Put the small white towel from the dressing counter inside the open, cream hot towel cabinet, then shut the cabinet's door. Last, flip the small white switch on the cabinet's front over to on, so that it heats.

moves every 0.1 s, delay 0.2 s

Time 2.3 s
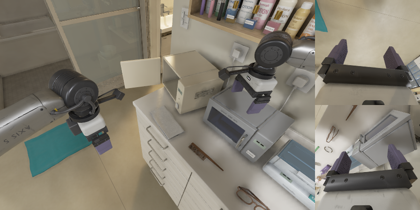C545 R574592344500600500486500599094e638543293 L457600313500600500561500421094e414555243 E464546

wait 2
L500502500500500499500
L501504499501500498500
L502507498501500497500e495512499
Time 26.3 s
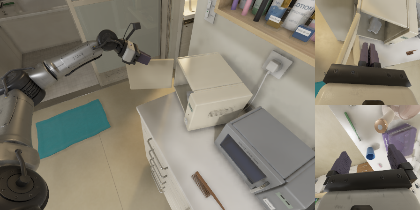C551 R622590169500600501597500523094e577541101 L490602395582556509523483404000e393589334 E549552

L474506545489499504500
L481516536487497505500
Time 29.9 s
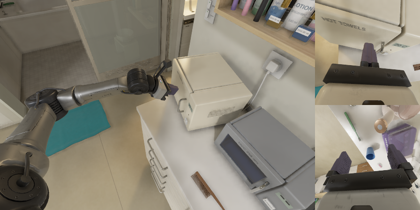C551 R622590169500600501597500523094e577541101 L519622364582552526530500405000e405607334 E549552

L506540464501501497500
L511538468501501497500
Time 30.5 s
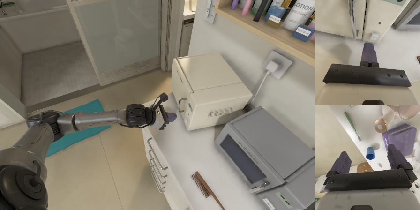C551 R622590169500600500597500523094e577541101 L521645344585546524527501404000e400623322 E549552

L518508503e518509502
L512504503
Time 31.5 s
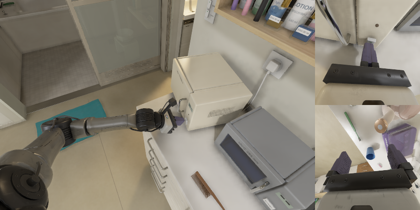C551 R622590169500600500597500523094e577541101 L529649344586546524527501404000e409631320 E549552

L505500501
L505500501
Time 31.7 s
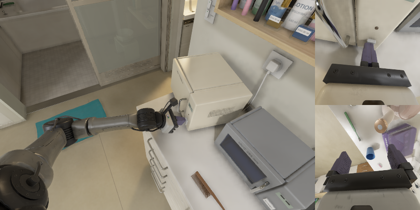C551 R622590169500600500597500523094e577541101 L530649344586546524527500404000e410631320 E549552

L500500500
hold
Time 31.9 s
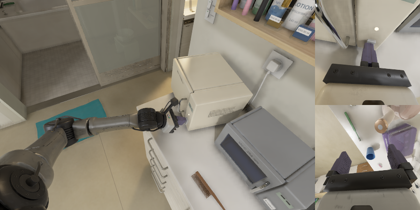C551 R622590169500600500597500523094e577541101 L531649345586546524527501404000e411631320 E549552

hold
hold
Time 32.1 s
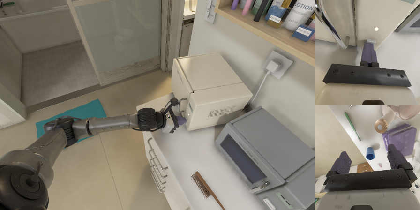C551 R623590169500600501597500523094e577541101 L530649345586546524527501404000e410631320 E549552

hold
hold
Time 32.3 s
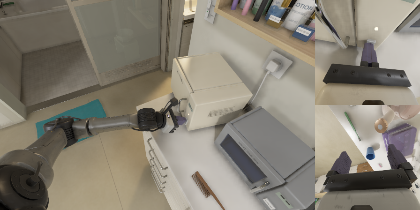C551 R622590169500600501597500523094e577541101 L530649345586546524527500404000e410631320 E549552

L488499497500500500540
L476498494500500500540
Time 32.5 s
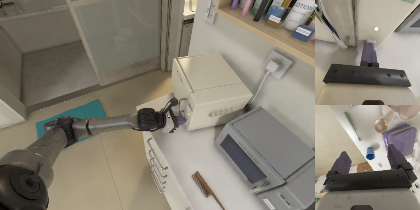C551 R622590169500600501597500523094e577541101 L530649345586546524527500404000e410631320 E549552

L468494493500500501540
L468489493499500501540
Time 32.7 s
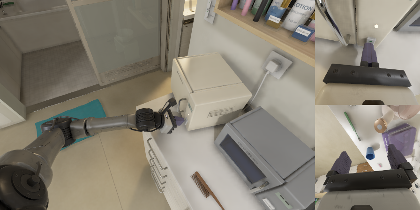C551 R623590169500600501597500523094e577541101 L527649344586546524527501404000e408631320 E549552

L470484493499500504540
L472481494498500507540
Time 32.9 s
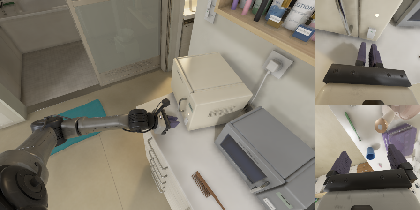C551 R622590169500600501597500523094e577541101 L520647342585547524527501404016e402628319 E549552

L476478495498500509540e481460515
L478477495497500509540
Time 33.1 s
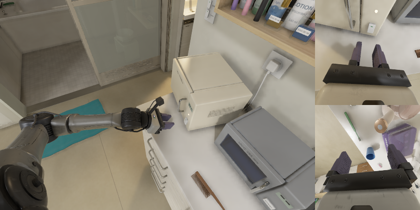C551 R622590169500600501597500523094e577541101 L514644341584550524527501404034e396622319 E549552

L480479495497500509540
L483482496498500508537
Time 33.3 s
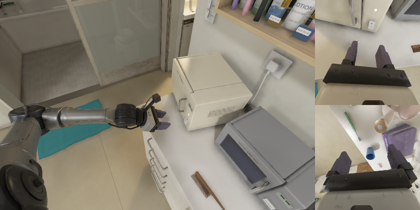C551 R623590169500600501597500523094e577541101 L509639340580555523527501404052e391614322 E549552

L490489498499501505500
hold
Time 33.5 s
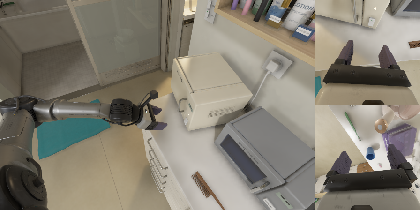C551 R622590169500600501597500523094e577541101 L505635338576561522527500404070e388606325 E549552

hold
hold
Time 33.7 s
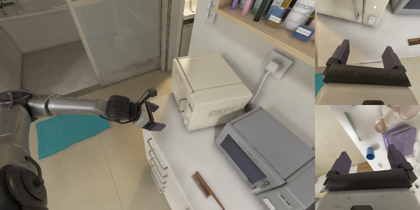C551 R622590169500600501597500523094e577541101 L503633338575563521526501404088e387600326 E549552

L500500500
hold
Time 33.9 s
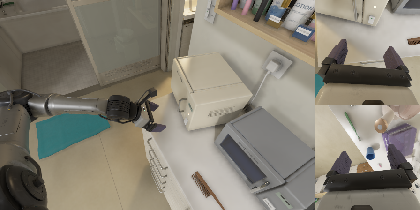C551 R623590169500600501597500523094e577541101 L503633338575563521526500403094e387600327 E549552

hold
hold
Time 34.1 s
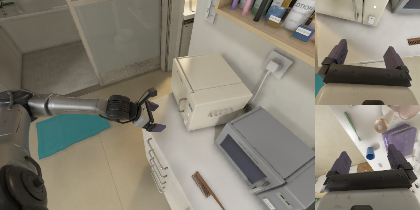C551 R623590169500600501597500523094e577541101 L503633338575563521526500403094e387600327 E549552

hold
hold
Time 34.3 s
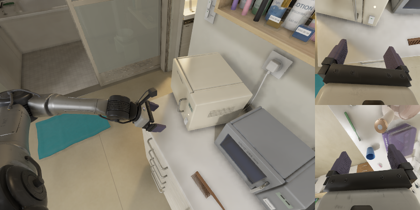C551 R623590169500600501597500523094e577541101 L503633338575563521526500403094e387600327 E549552

hold
hold
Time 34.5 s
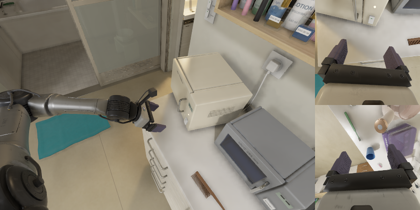C551 R623590169500600501597500523094e577541101 L503633338575563521526500403094e387600327 E549552

hold
hold
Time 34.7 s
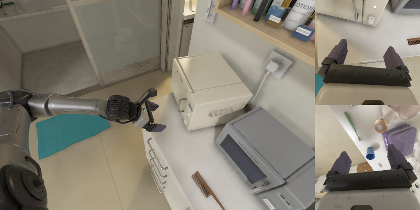C551 R623590169500600501597500523094e577541101 L503633338575563521526500403094e387600327 E549552

hold
hold
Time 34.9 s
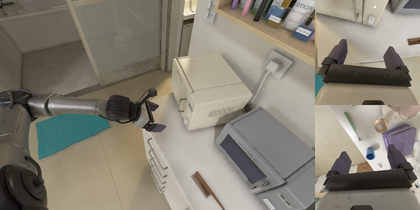C551 R623590169500600501597500523094e577541101 L503633338575563521526500403094e387600327 E549552

hold
hold
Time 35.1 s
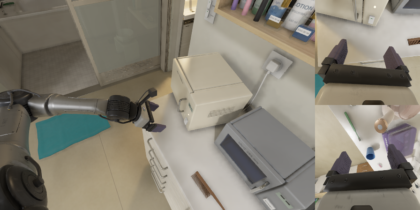C551 R623590169500600501597500523094e577541101 L503633338575563521526500403094e387600327 E549552

done
